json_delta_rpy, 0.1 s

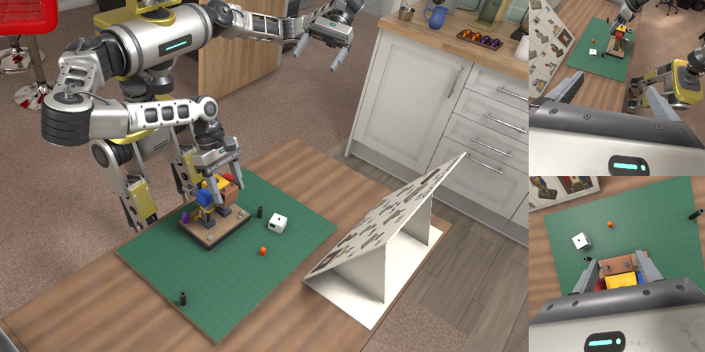R 441 -154 956, 47 -3 -88, -6 -100 0, 64. L 384 271 1142, 3 -80 -59, -100 -4 0, 110. Base. Camera 920 -766 1666, -41 65 -64, 79 60 10

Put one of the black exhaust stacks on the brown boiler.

{"right": {"position": {"x": -0.1, "y": 0.0, "z": 1.7}}}
